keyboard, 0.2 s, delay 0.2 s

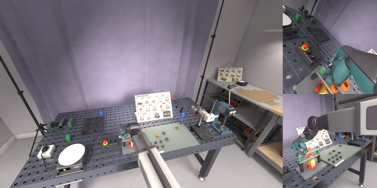R -144 726 654, -9 99 10, -54 -14 83, 2, tips 17 30 105, 20 62 104, 7 32 71, -8 29 64, -17 31 57. Base. Camera 1720, 0 47 88, 100 0 0

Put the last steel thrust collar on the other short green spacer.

> z3 thumb 0 -2 0 index 0 2 0 ring 0 0 -1 little 0 0 -1
